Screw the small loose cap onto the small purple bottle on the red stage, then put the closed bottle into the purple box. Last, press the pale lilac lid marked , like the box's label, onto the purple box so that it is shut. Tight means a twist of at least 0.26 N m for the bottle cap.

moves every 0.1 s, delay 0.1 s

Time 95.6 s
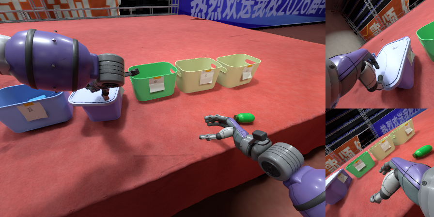C540 R538596339416539537540500592080t515499624i521594625m504594625r487595622e603583231 L439577362476594524566534433011t517472606i517435607m506457574r490459566e410516295

L492506480502514502500e469518478
L495510486501510501500e479516484
L497515493500506500500e488513491
L498516498500503500500e496514498
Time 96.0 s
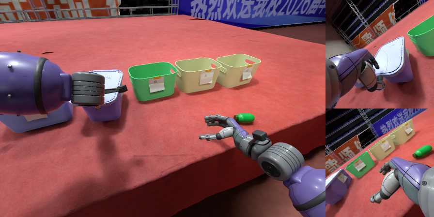C540 R538596339416539537540500592080t515499624i521594625m504594625r487595622e602583232 L437581355479593531552537423012t517472606i517435607m506457574r490459566e396523286

L499512501
L500508501
hold
L500502500
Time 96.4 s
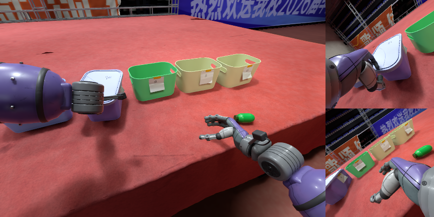C540 R538596339416539537540500592080t515499624i521594625m504594625r487595622e602583232 L436585355480593531550537422012t517472606i517435607m506457574r490459566e395526285

hold
hold
Li500500501
hold
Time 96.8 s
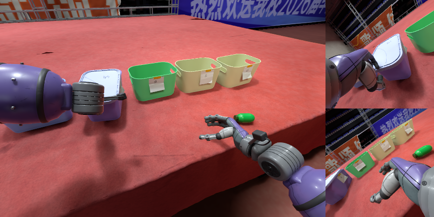C540 R538596339416539537540500592080t515499624i521594625m504594625r487595622e602583232 L436585355480593531550537422012t517472606i517435607m506457574r490459566e395527286

hold
hold
hold
hold
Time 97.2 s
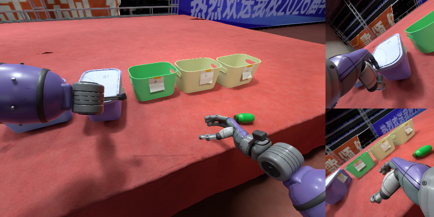C540 R538596339416539537540500592080t515499624i521594625m504594625r487595622e602583232 L436585355480593531550537422012t517472606i518434608m506457574r490459566e395527286

hold
hold
hold
hold
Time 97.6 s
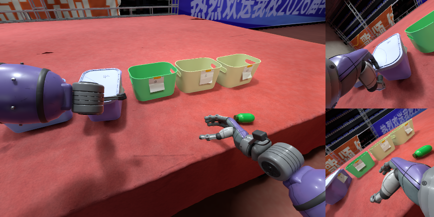C540 R538596339416539537540500592080t515499624i521594625m504594625r487595622e602583232 L436585355480593531550537422012t517472606i518434608m506457574r490459566e395527286

hold
hold
hold
hold
